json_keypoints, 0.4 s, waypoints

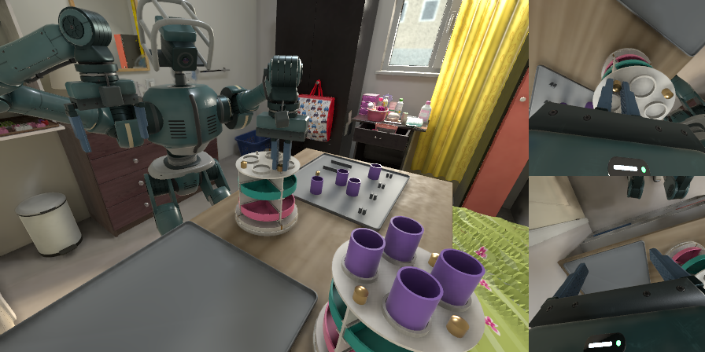R 370 -261 1068, 0 0 -100, -26 96 0, 110. L 562 53 1000, 0 0 -100, -81 -59 0, 15. Base. Camera 970 -287 1240, -72 52 -46, 57 82 2
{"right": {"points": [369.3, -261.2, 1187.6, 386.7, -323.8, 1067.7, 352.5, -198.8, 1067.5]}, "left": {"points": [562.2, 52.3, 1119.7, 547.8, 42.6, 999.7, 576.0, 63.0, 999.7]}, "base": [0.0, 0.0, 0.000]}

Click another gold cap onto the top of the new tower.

{"right": {"points": [369.4, -261.4, 1187.6, 386.8, -324.0, 1067.7, 352.6, -199.0, 1067.5]}, "left": {"points": [561.9, 52.3, 1113.9, 553.7, 46.9, 993.9, 569.9, 58.6, 993.9]}, "base": [0.0, -0.2, 0.000]}
